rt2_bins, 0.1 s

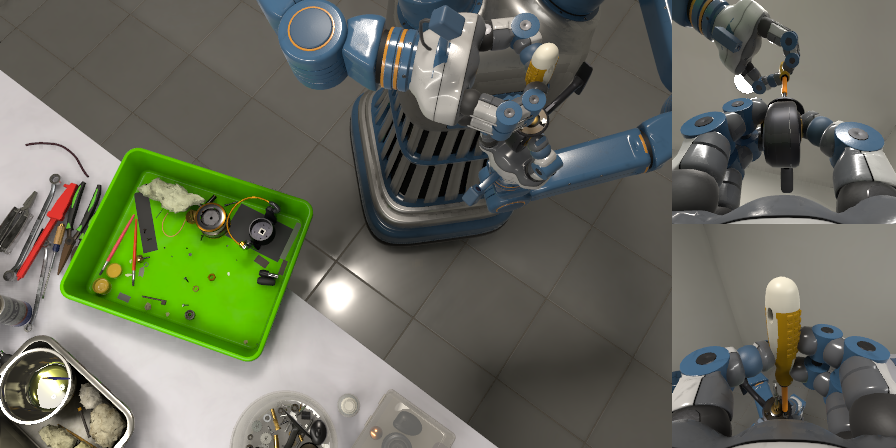R 430 -175 463, 39 92 9, 91 -36 -21, 12, tips 0 -18 107, 15 17 109, -15 16 109. L 417 -133 322, 4 -20 98, 88 47 6, 22, tips 0 23 115, 16 -22 116, -15 -23 117. Camera 687 -402 901, -31 4 -95, 14 99 0

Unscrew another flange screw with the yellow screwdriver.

0 128 128 128 129 126 134 255 128 128 128 128 128 128 128 128 128 130 128 128 124 137 87 239 128 128 128 128 128 128 128 128 128
